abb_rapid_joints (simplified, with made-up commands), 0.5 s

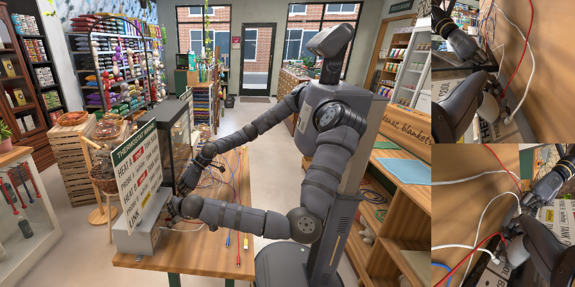R joints 50 0 -64 67 31 -48 -47, 630 123 927, 66 -12 -74, 0 99 -16, 6, tips 17 32 106, 18 62 108, 7 43 74, -10 41 65, -21 39 59. L joints 27 41 -23 79 81 -55 -107, 630 302 923, 66 4 -75, 0 100 6, 6, tips 18 -32 106, 18 -62 108, 6 -44 67, -10 -42 60, -22 -41 54. Torso joints 799. Base. Camera 388 901 1526, 10 -91 -41, -99 -11 0
T_ROB_R: MoveAbsJ [49.6,-0.2,-63.7,67.1,30.9,-48.1,-46.8], v10, fine, tool0;
T_ROB_R: g_MoveTo 6.0;
T_ROB_R: Set_thumb [17.4,31.9,106.1];
T_ROB_R: Set_index [18.1,62.4,108.1];
T_ROB_R: Set_middle [6.5,43.4,73.6];
T_ROB_R: Set_ring [-9.7,40.7,65.3];
T_ROB_R: Set_little [-21.4,39.2,59.3];
T_ROB_L: MoveAbsJ [27.2,40.5,-22.9,78.6,80.9,-54.9,-107.1], v10, fine, tool0;
T_ROB_L: g_MoveTo 5.7;
T_ROB_L: Set_thumb [18.0,-32.5,105.6];
T_ROB_L: Set_index [17.8,-62.4,108.2];
T_ROB_L: Set_middle [6.0,-43.9,66.8];
T_ROB_L: Set_ring [-9.9,-41.6,59.9];
T_ROB_L: Set_little [-22.0,-40.7,53.9];
Set_torso [799.3];
Set_base [0.0,0.0,0.0];

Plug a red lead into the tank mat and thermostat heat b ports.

T_ROB_R: g_MoveTo 0.5;
T_ROB_R: Set_thumb [18.9,44.0,100.5];
T_ROB_R: Set_index [20.6,48.3,101.7];
T_ROB_R: Set_middle [6.6,43.3,72.1];
T_ROB_R: Set_ring [-9.7,40.7,63.9];
T_ROB_R: Set_little [-21.4,39.2,57.4];
T_ROB_L: MoveAbsJ [27.2,40.5,-22.9,78.5,80.8,-54.9,-107.1], v10, fine, tool0;
T_ROB_L: g_MoveTo 0.0;
T_ROB_L: Set_thumb [19.0,-44.3,100.4];
T_ROB_L: Set_index [20.6,-47.8,101.3];
T_ROB_L: Set_middle [6.1,-43.7,72.2];
T_ROB_L: Set_ring [-9.9,-40.4,63.6];
T_ROB_L: Set_little [-20.8,-39.2,57.5];
Set_base [0.1,0.0,0.0];
